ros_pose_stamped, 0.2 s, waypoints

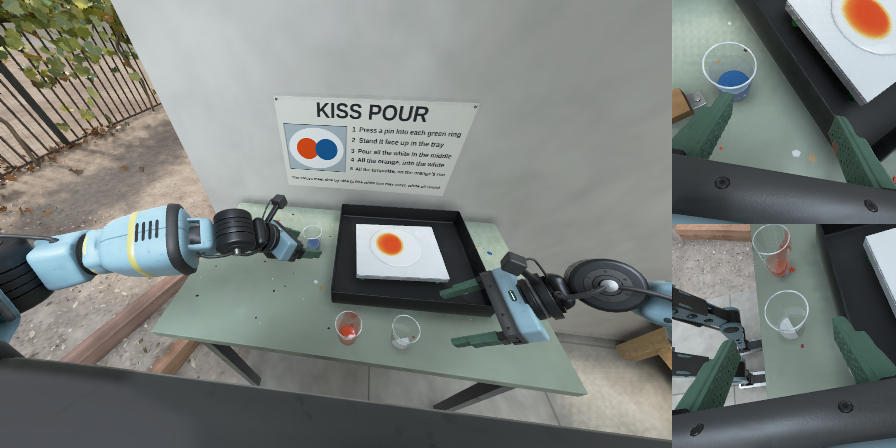R 336 -195 156, 1 72 -70, 100 0 1, 82. L 512 130 127, 53 -48 -70, -67 -75 1, 85. Base. Head 6 44. Camera 128 9 580, 72 7 -69, 10 -99 0
right_pose: {position: {x: 0.3363, y: -0.1951, z: 0.1561}, orientation: {x: -0.650, y: -0.653, z: -0.278, w: 0.273}}
right_gripper: {position: 0.0819}
left_pose: {position: {x: 0.5118, y: 0.1303, z: 0.1273}, orientation: {x: 0.862, y: -0.327, z: 0.359, w: 0.144}}
left_gripper: {position: 0.0848}
base: {forward: 0.0000, left: 0.0000, turn_left: 0.000}
head: {pan: 0.104, tilt: 0.768}

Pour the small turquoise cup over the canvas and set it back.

right_pose: {position: {x: 0.3363, y: -0.1951, z: 0.1561}, orientation: {x: -0.650, y: -0.652, z: -0.278, w: 0.273}}
left_pose: {position: {x: 0.5574, y: 0.1552, z: 0.1212}, orientation: {x: 0.884, y: -0.259, z: 0.373, w: 0.114}}
base: {forward: -0.0001, left: 0.0001, turn_left: 0.000}
head: {pan: 0.106, tilt: 0.769}
